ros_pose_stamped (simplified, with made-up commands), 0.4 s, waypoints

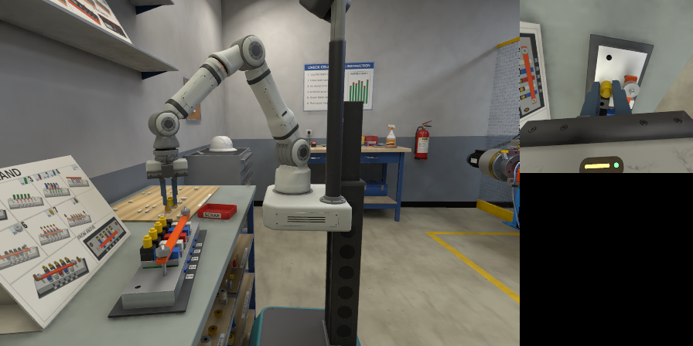R 431 343 129, 0 -1 -100, -91 -42 0, 17. Base. Camera 89 1102 347, 9 -98 -18, -100 -9 -2
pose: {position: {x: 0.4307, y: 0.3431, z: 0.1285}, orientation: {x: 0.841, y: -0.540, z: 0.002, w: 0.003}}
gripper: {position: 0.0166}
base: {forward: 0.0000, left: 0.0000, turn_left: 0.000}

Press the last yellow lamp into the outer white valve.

pose: {position: {x: 0.4196, y: 0.3970, z: 0.1313}, orientation: {x: 0.845, y: -0.534, z: 0.000, w: 0.000}}
gripper: {position: 0.0071}
base: {forward: -0.0001, left: 0.0000, turn_left: 0.000}
